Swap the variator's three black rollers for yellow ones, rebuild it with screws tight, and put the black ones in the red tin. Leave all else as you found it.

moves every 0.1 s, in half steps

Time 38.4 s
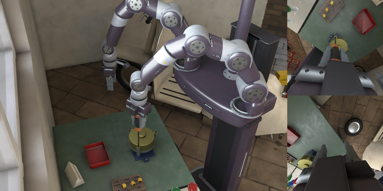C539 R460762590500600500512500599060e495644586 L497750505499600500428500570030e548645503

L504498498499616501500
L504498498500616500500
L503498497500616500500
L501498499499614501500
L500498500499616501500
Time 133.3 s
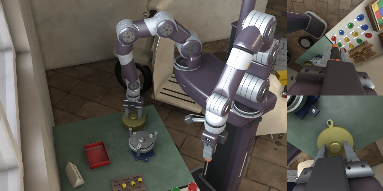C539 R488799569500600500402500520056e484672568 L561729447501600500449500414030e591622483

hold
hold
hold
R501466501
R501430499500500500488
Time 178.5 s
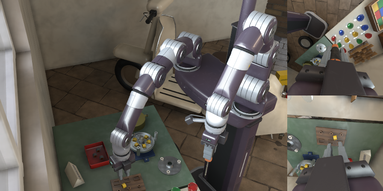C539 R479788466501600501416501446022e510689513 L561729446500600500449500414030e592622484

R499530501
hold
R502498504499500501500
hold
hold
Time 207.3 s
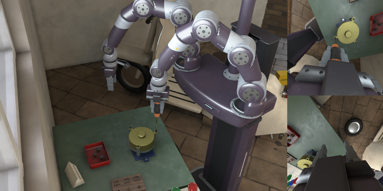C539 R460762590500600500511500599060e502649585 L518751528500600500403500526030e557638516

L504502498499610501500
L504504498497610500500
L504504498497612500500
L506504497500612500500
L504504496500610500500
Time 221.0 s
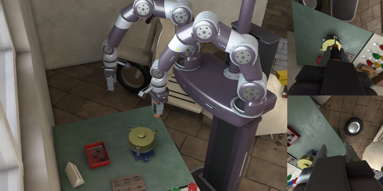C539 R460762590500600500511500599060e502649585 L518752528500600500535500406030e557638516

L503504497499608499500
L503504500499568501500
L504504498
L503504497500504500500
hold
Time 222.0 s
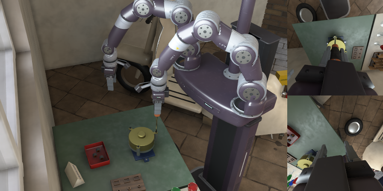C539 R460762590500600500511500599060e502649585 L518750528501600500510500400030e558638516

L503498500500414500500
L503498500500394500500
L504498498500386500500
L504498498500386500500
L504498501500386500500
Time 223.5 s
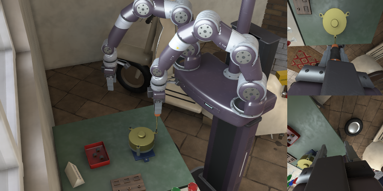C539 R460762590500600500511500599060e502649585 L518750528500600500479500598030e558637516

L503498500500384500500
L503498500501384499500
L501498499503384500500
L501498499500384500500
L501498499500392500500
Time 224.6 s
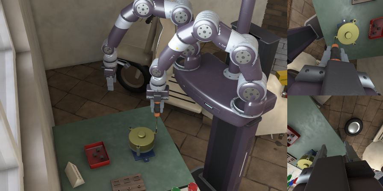C539 R460762590500600500511500599060e502649585 L518750528500600500400500506030e557638516

L501508499
L503508500499504501500
L503504500499528501500
L504504498501558501500
L504504498501586501500
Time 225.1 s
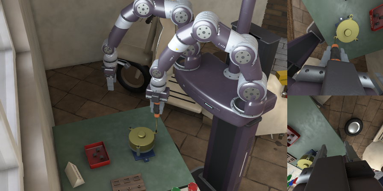C539 R460762590500600500511500599060e502649585 L518752528500600500407500536030e557639516

L503504500500606500500
L501504501499616501500
L504504501499618501500
L504504501500616500500
L506504500500616500500
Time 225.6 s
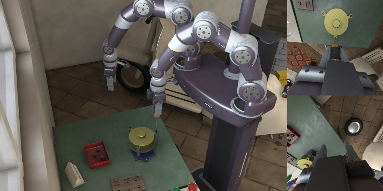C539 R460762590500600500511500599060e502649585 L518752528500600499489501599030e557639516

L506504500500618500500
L506504500500618500500
L506504500500616500500
L504504498500618500500
L504504498500618500500
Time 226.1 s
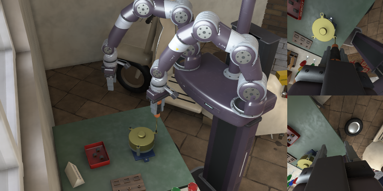C539 R460762590500600500511500599060e502649585 L518752528499600500585500553030e557638516

L504504498500616500500
L504504498500616500500
L506504497500616500500
L506504497500618500500
L504504498499618501500
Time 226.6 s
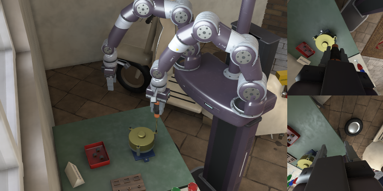C539 R460762590500600500511500599060e502649585 L518752528500600501586501448030e557639516

L504504498497618500500
L504504498497618500500
L503504497500616500500
L503504497500608500500
L504504498499568501500
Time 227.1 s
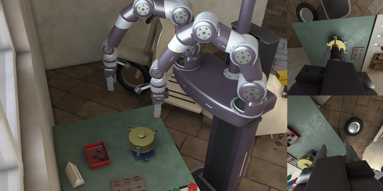C539 R460762590500600500511500599060e502649585 L518752528500600500500500400030e557639516

L504504498499524501500
hold
hold
L503496497
L504490498500496500500
L504488498499472499500
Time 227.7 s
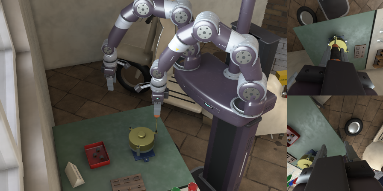C539 R460762590500600500511500599060e502649585 L518751528500600500496500400030e558638516

L504494498500442500500
L503498500500414500500
L504498501500394500500
L504498501500388500500
L503498500500386500500
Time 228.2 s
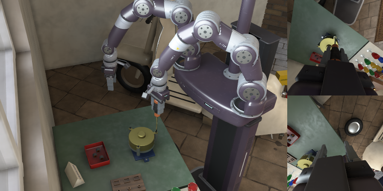C539 R460762590500600500511500599060e502649585 L518750528500600500572500430030e558638516

L503498500501384499500
L504498501501384499500
L503498500500384500500
L501498501500384500500
L501498501501384499500
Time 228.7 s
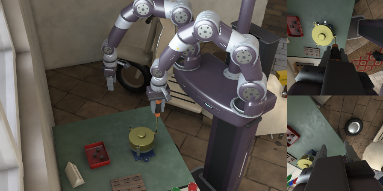C539 R460762590500600500511500599060e502649585 L518750528500600500594500533030e558638516

L503498500501384499500
L503498500500386500500
L503498500500384500500
L503498500501384499500
L501498499501384499500
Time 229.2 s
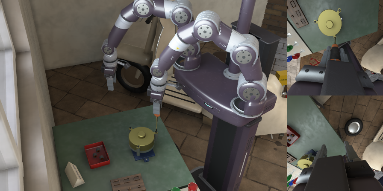C539 R460762590500600500511500599060e502649585 L518750528500600500512500599030e558638516

L501498499500384500500
L501498499500384500500
L503498500500384500500
L501498499500384500500
L501498499500384500500
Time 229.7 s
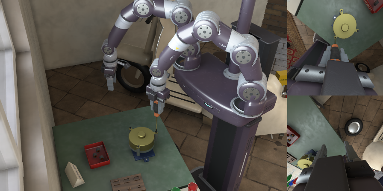C539 R460762590500600500511500599060e502649585 L518750528500600500416500554030e558638516

L504498498500392500500
L504498498501434501500
L503498500501478501500
hold
hold
L503500500
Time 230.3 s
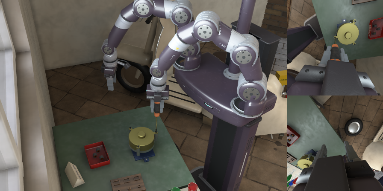C539 R460762590500600500511500599060e502649585 L518750528500600500400500506030e558638516

L504502498
L504506498
L503508500500504500500
L503504500500528500500
L503502500500558500500
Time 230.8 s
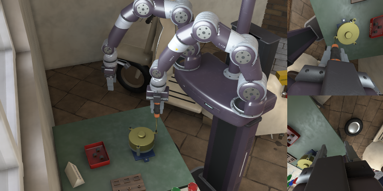C539 R460762590500600500511500599060e502649585 L518752528500600500401500515030e557639516

L503502500500586500500
L503502500500606500500
L503502500500616500500
L504502498500618500500
L504502498501618501500
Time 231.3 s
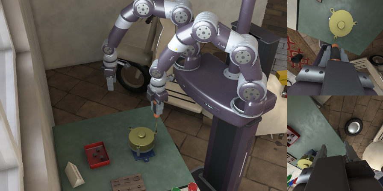C539 R460762590500600500511500599060e502649585 L518752528500600500457500590030e557639516

L506502500500616503500
L504502501499616501500
L503502500500618500500
L503502500500618500500
L504502498500616500500
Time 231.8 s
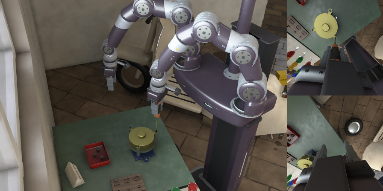C539 R460762590500600500511500599060e502649585 L518752528500600500562500578030e557639516

L504502498500616500500
L506502500499618501500
L506502500499618501500
L504502498500616500500
L504502498500616500500
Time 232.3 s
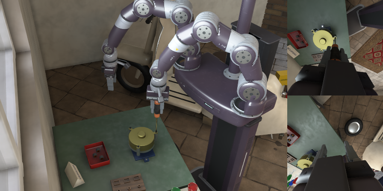C539 R460762590500600500511500599060e502649585 L518752528500600500598500479030e557639516

L504502498500618500500
L504502498500618500500
L504504498500618500500
L504504498500618500500
L504504498501608501500
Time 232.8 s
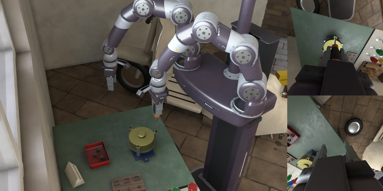C539 R460762590500600500511500599060e502649585 L518752528500600500524500403030e557639516

L504504498501566501500
L504504498500524500500
hold
hold
L504496498
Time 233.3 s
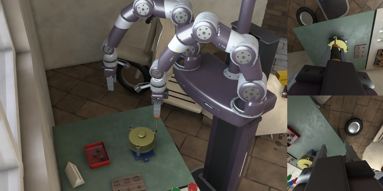C539 R460762590500600500511500599060e502649585 L518752528500600500495500400030e557639516

L504488498500496500500
L503488500500472500500
L504494501500442500500
L504496501500414500500
L503498500500394500500
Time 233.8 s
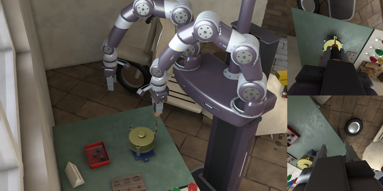C539 R460762590500600500511500599060e502649585 L518750528500600500545500411030e558638516

L503498500500386500500
L503498500500386500500
L503498500501386499500
L503498500501384499500
L501498499500384500500
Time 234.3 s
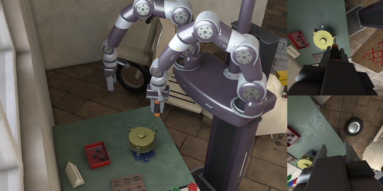C539 R460762590500600500511500599060e502649585 L518750528500600500600500500030e558638516

L501498499500384500500
L503498500501384499500
L504498498501384499500
L504498498500384500500
L503498500500386500500
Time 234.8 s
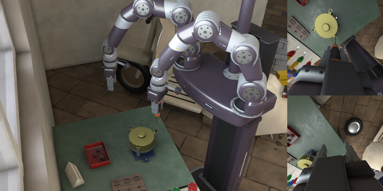C539 R460762590500600500511500599060e502649585 L518750528500600500544500590030e558638516

L503498500501386499500
L503498500501384499500
L501498499500384500500
L501498499500384500500
L503498500500384500500
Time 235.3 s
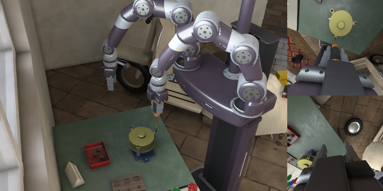C539 R460762590500600500511500599060e502649585 L518750528500600500439500579030e558638516

L504498498500384500500
L504498498500384500500
L503498500500392500500
L503498500501434501500
L503498500501476501500
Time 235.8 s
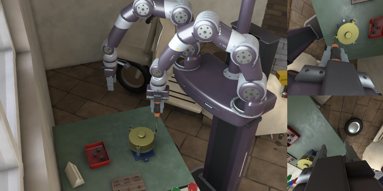C539 R460762590500600500511500599060e502649585 L518750528500600500400500506030e558638516

L503498500500496500500
hold
hold
L503500500
L503504500
L503508500
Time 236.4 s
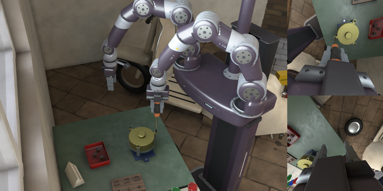C539 R460762590500600500511500599060e502649585 L518751528500600500400500506030e557638516

L503508500500504500500
L503504500500528500500
L503502500501558501500
L503504500501586501500
L503504500500606500500
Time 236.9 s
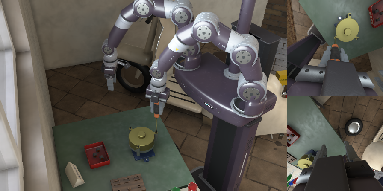C539 R460762590500600500511500599060e502649585 L518752528500600500411500545030e557639516

L504504501500616500500
L504504501500618500500
L504504501501618501500
L503504500501616501500
L503504500500616500500
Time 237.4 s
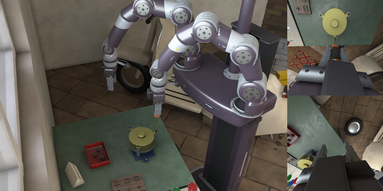C539 R460762590500600500511500599060e502649585 L518752528500600500500500600030e557639516

L504504501500618500500
L504504501501620501500
L506504500501614501500
L504504498500586500500
L503504500500558500500
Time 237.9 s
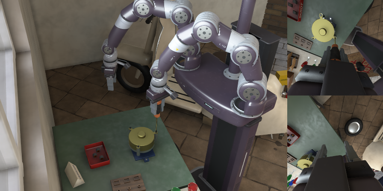C539 R460762590500600500511500599060e502649585 L518752528500600500583500555030e557639516

L503504500500548500500
L503498500500496500500
hold
hold
hold
hold
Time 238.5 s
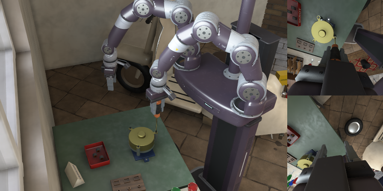C539 R460762590500600500511500599060e502649585 L518752528500600500587500550030e557639516

L501492499
L501486499500494500500
L503486500500456500500
L503490500500416500500
L497488500500400500500
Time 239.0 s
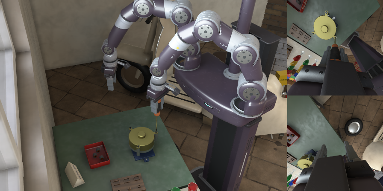C539 R460762590500600500511500599060e502649585 L517749528500600500558500582030e558638516

L490484502500396500500
L480482503500396500500
L470480505500396500500
L459484508503396500500
L447486510501396501500
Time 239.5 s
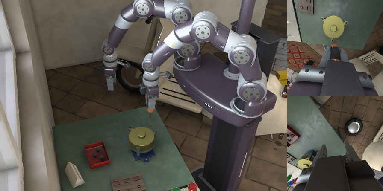C539 R460762590500600500511500599060e502649585 L508745530500600500462500593030e556639516

L441492510500394500500
L437496512500394500500
L440502512501396501500
L445506512501396501500
L456510508500396503500
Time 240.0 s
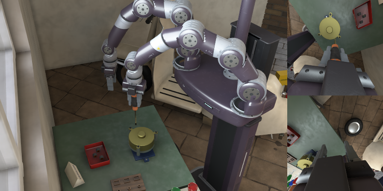C539 R460762590500600500511500599060e503649585 L491746533501600500402501517030e546648518

L466512507499396501500
L479512505500396500500
L490512502501396501500
L497508500501396501500
L503504500500402500500
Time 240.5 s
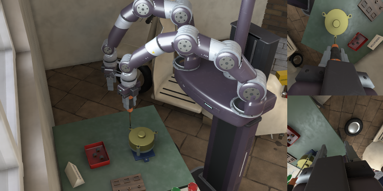C539 R460762590500600500511500599060e503649585 L486749534501600501432501427030e542653519

L503500500500440500500
L503498500500480500500
hold
hold
L503502500
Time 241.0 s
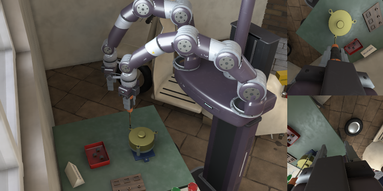C539 R460762590500600500511500599060e503649585 L486749534501600501446501416030e542654519

L501506499
L503508497
L504508498500504500500
L503506500499528501500
L501502501499558501500
